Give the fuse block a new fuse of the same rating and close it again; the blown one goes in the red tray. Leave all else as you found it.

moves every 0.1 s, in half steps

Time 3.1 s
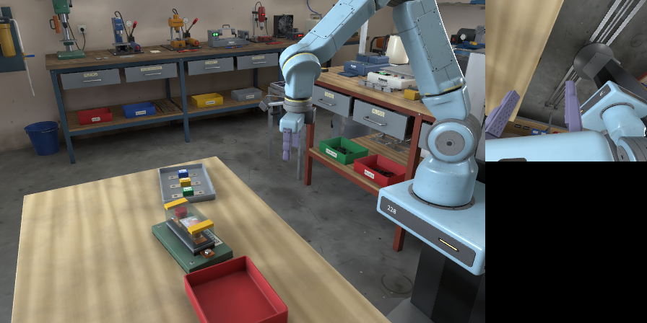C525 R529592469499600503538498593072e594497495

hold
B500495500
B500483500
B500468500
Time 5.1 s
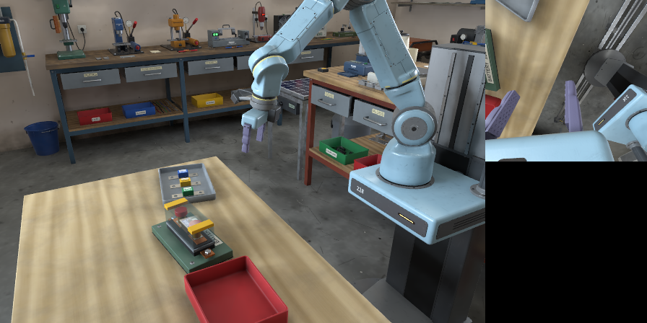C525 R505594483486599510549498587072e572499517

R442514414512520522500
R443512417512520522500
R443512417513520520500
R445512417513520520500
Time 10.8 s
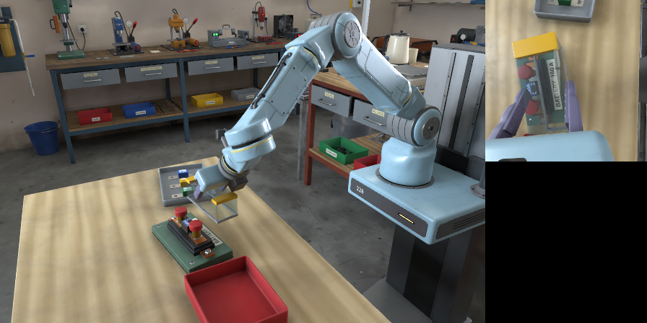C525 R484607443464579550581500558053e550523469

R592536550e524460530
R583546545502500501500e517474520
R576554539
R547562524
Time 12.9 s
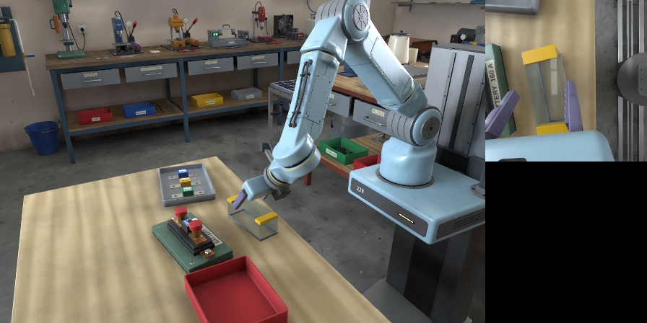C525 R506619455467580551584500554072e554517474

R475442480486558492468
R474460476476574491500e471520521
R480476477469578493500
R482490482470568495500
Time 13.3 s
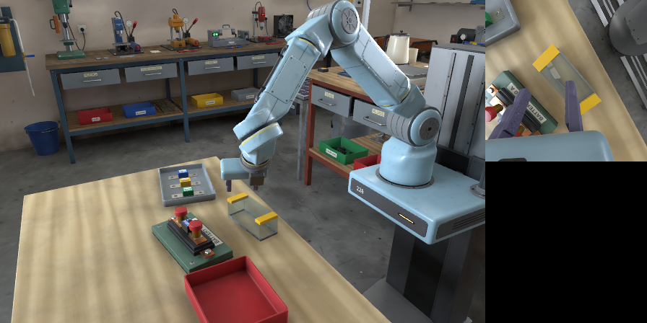C525 R501611451499590543600501502046e550520478

R486498483473558500500
R487502486474558505500
R484500485475564507500
R479500479474578511500
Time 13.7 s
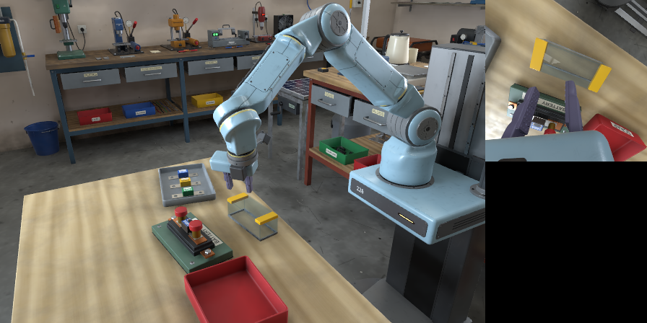C525 R498611447510597522590501456040e546521483

R476502476475594515500
R471502479482602518500
R471500479490604514500
R471500477495606509500e498506487
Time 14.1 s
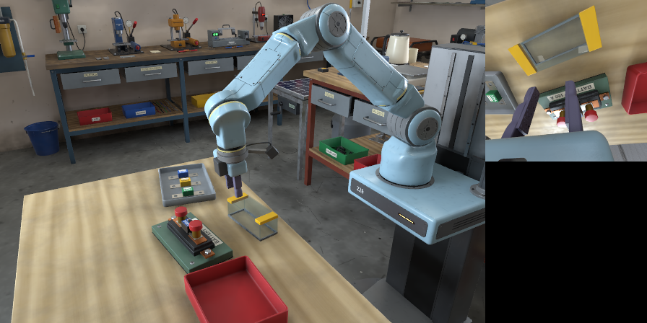C525 R491611442508600503533500406040e546521484

R470500481498606506500
R470502483501604504500
R472500481501606502500
R472500481501606502500
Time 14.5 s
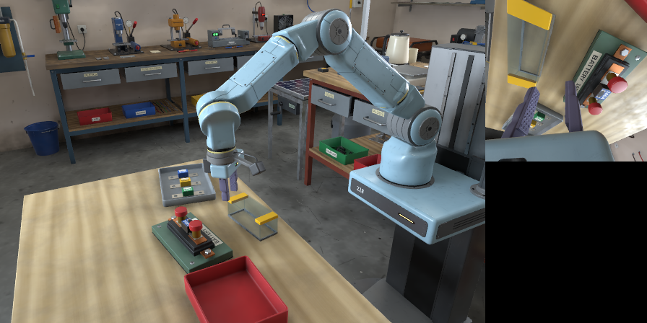C525 R485611438505600498455500411040e545524478

R470500481501606502500
R470500481502606501500
R470502483502608501500
R472502483502606501500e498522466
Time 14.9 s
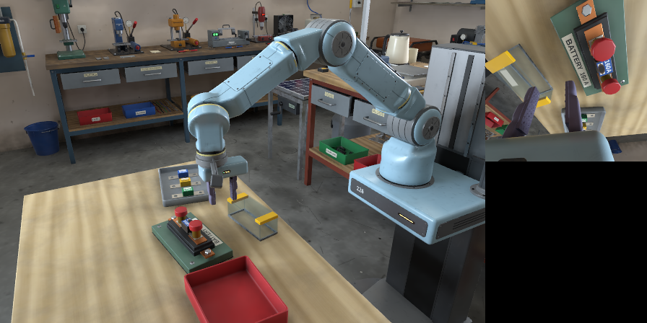C525 R478611434501600497404500471040e546528470

R472500483502606501500e498526466
R470500483502606499500e497532462
R472500483502604499500e495536461
R472500483504606499500e492540464
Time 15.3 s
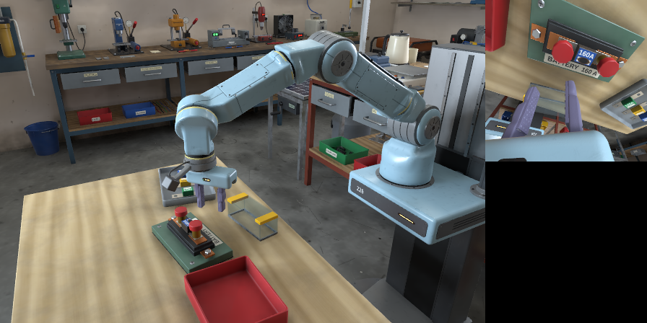C525 R473611431500600498408501539040e545534461

R472502483502602499500
R472512483501572498500
R475520486500542500500
R486514492
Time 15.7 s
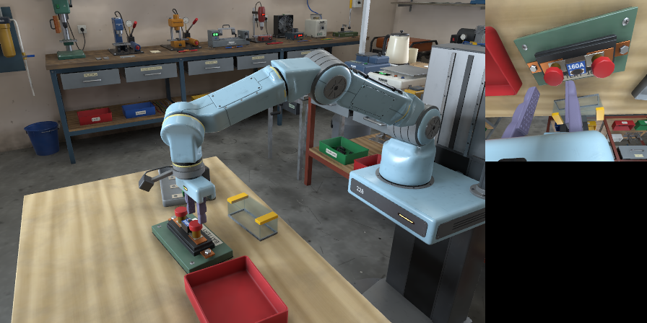C525 R467614427500600500444500583040e541545456

R495504496500504500500
hold
hold
R499516502
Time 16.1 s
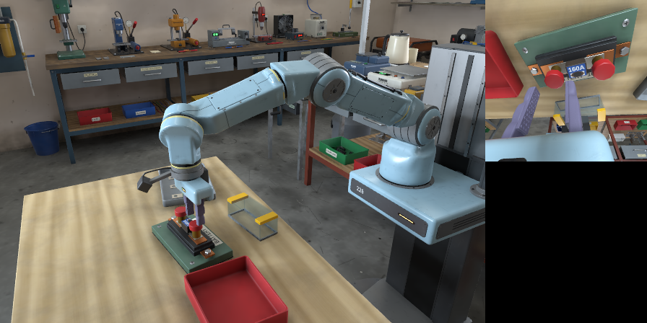C525 R466614427500600500445500583040e541546456

R499530502
R501532498
R504522493
hold
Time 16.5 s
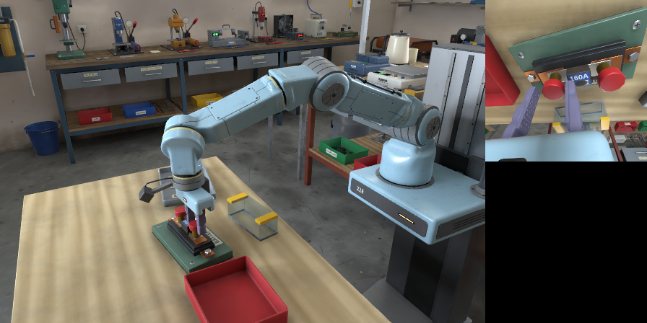C525 R467620426500600500445500583040e540548455

hold
R500500500
R500500500500500500460
hold
hold
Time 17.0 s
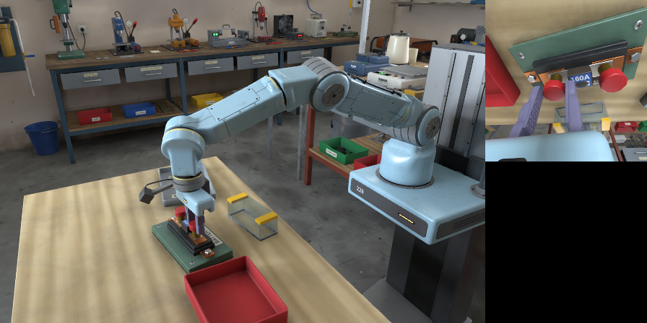C525 R467620426500600500445500583034e540548455

hold
R499500502
hold
hold
hold
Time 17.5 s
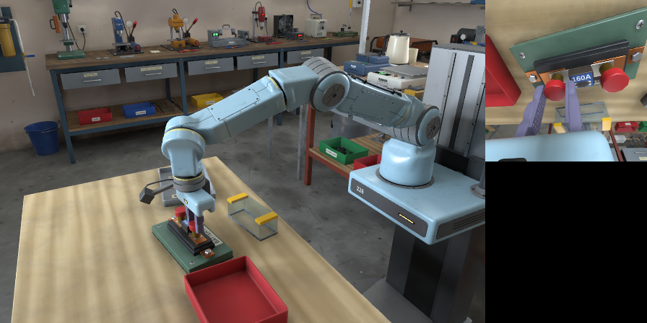C525 R467620426500600500445501583028e540548455

R496500499502466501500
R493498496501428502500
R493498494499406502500
R494498492499400502500
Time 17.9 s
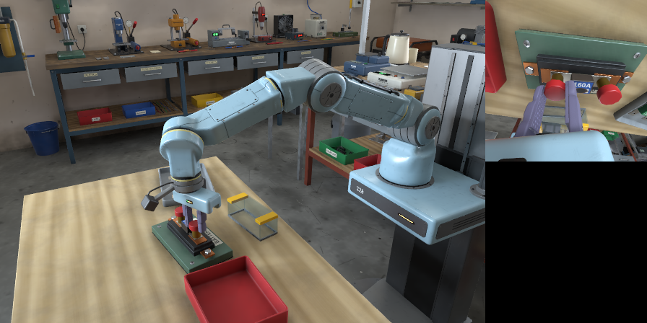C525 R466620425500600500414500551028e539549457

R497498491499396502500
R499496489499396502500
R501496490499394502500
R503496490499392502500
